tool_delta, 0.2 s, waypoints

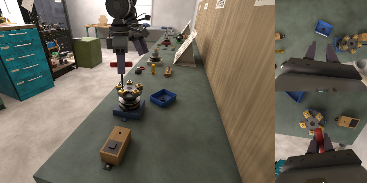R -59 198 517, 0 100 0, 9 0 -100, 21. L 32 187 739, 42 87 -28, -56 0 -83, 36. Base. Camera 424, 1 50 87, 100 -1 0

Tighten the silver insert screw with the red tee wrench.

R500500500500500447479 L500500500 B500500500
